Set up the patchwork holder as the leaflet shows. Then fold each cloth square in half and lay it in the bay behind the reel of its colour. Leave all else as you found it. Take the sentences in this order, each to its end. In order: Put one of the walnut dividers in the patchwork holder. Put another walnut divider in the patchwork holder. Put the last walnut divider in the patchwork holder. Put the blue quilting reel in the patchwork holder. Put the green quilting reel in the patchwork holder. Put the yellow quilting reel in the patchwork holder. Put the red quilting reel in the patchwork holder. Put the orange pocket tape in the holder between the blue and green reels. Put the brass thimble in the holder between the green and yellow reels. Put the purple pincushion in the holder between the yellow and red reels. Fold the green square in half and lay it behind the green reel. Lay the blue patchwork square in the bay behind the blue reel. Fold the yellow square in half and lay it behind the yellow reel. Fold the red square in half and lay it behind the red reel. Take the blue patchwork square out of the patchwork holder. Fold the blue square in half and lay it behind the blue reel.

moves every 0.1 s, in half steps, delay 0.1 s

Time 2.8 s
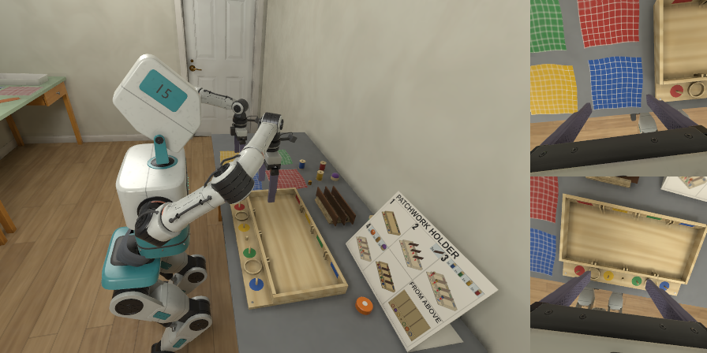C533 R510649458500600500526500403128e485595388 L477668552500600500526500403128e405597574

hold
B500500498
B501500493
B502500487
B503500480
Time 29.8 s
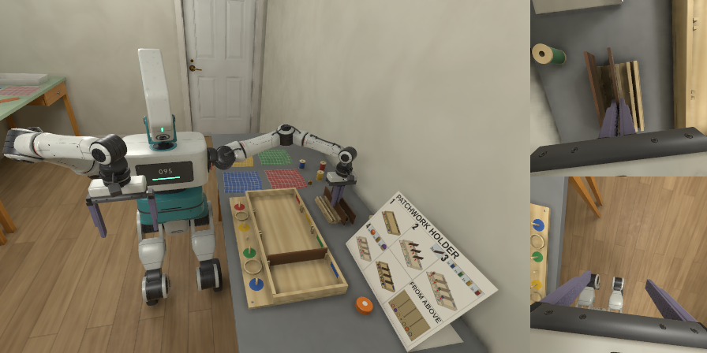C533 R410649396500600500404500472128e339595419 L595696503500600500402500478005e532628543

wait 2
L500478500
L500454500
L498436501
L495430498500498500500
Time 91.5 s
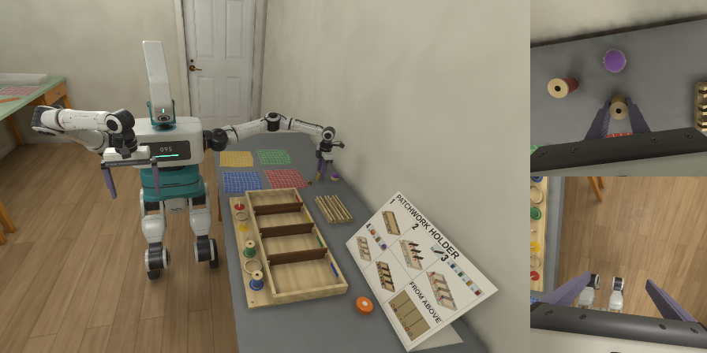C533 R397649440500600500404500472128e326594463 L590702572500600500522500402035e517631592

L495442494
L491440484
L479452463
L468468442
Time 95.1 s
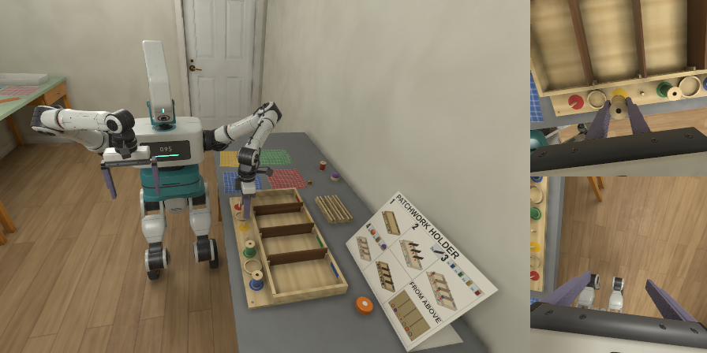C533 R397649440500600500404500472128e326594463 L491685463500600501522501402035e511601533

L500518500
hold
hold
hold
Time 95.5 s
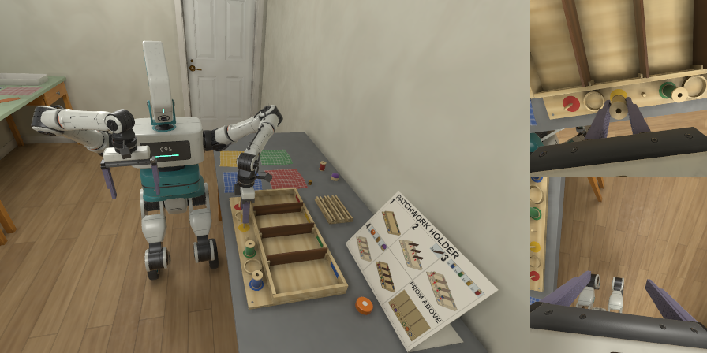C533 R397648440500600500404500472128e326594463 L490689463500600500522500402035e512603532

L500502500
L500504500
L500506500
L500508500
L500510500
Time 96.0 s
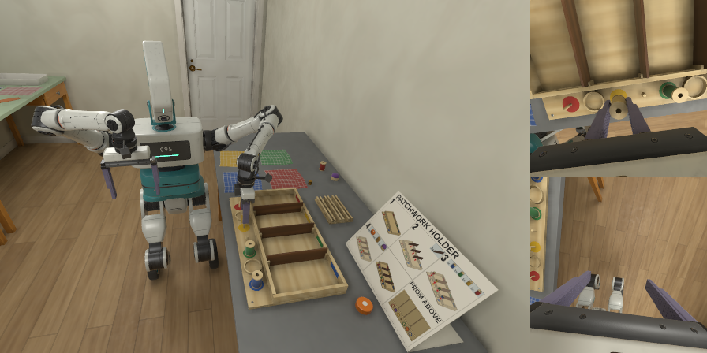C533 R397648440500600500404500472128e326594463 L490690463500600500522500402035e512603532

L500510500
L500510500
L500510500
hold
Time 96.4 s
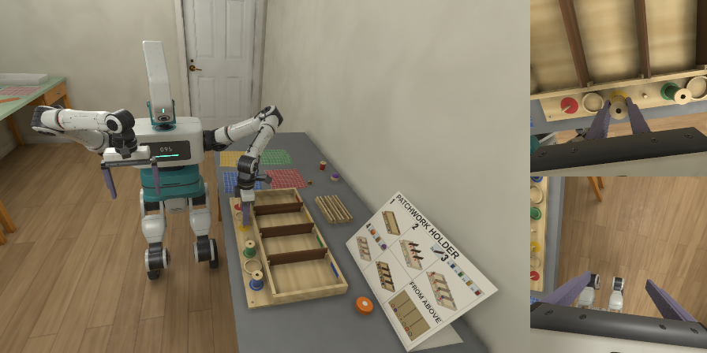C533 R397649440500600500404500472128e326594463 L490693463500600500521500402035e512604531

hold
L500500500
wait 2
L500508500
L500514500
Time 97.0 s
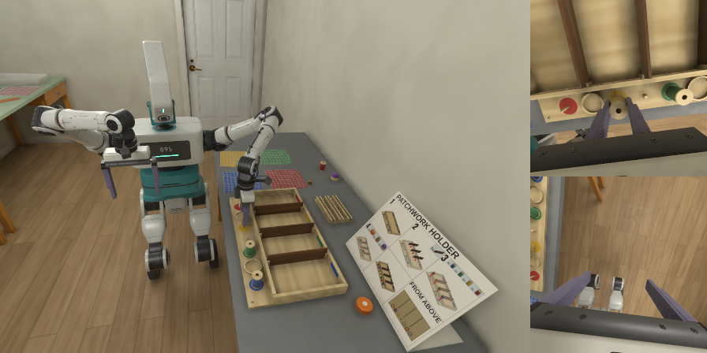C533 R397649440500600500404500472128e326594463 L490693463500600500521500402035e512604531

L500518500
L500518500
L500516500
L500514500
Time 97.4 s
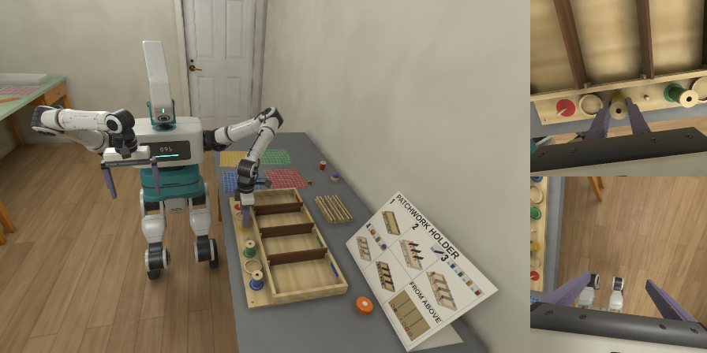C533 R397649440500600500404500472128e326594463 L490697463500600500521500402035e512605530

L500512500
L500510500
hold
hold
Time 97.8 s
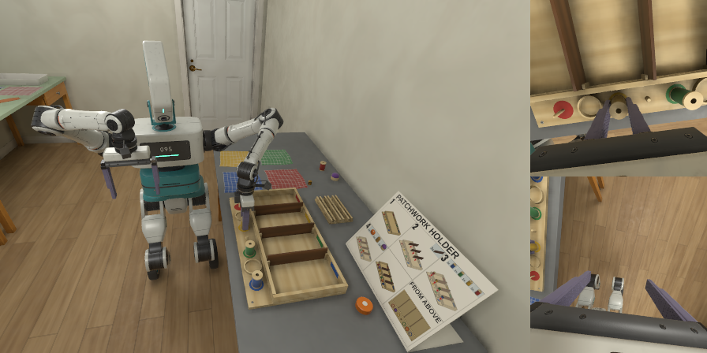C533 R397648440500600500404500472128e326594463 L490699463500600500522500402035e513606530

L500504500
L500502500500500500519
hold
hold
hold
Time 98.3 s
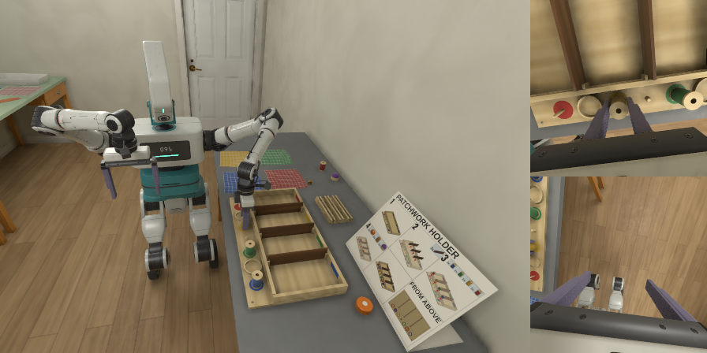C533 R397649440500600500404500472128e326594463 L490699463500600500521500402050e513606530

hold
hold
L500478500
L500454500
L501436502
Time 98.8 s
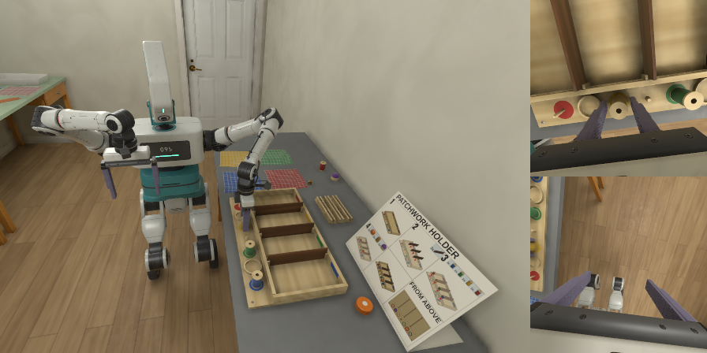C533 R397649440500600500404500472128e326594463 L490697463500600500521500402054e513605530

L505430506
L518440520502500499500
L532458536
L548478553501498497500
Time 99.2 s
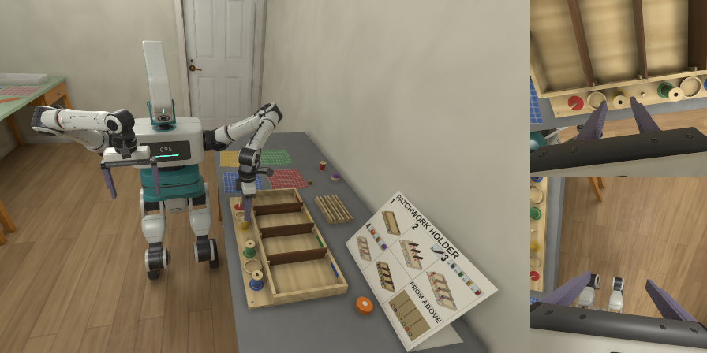C533 R396649440500600500404500472128e326594463 L493682466500600500522500402054e513602539

L560490565502498495503
L562496569502498495500e530536572
L562498569
L562498569502500495500
